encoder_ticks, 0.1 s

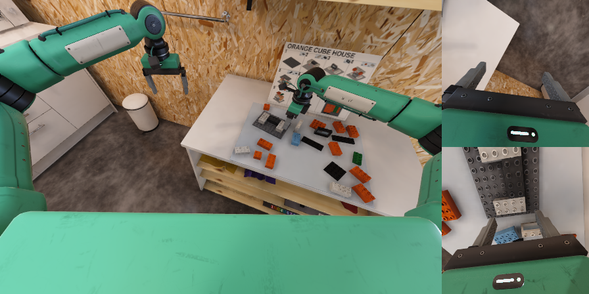R joints 81 50 -88 92 -96 84 -14, 631 -314 66, 1 1 -100, 83 -56 0, 76. L joints 96 39 -86 94 95 -98 55, 621 200 235, 0 0 -100, 0 100 0, 110. Torso joints 555. Base. Camera 128 2 574, 57 1 -82, 1 -100 0
2969,2622,1042,3095,954,3005,1887,76,3145,2496,1074,3116,3134,933,2675,110,555,0,0,2048

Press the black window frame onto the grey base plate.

2980,2678,1043,3099,967,3014,1799,63,3144,2496,1074,3116,3134,934,2675,110,555,0,0,2048
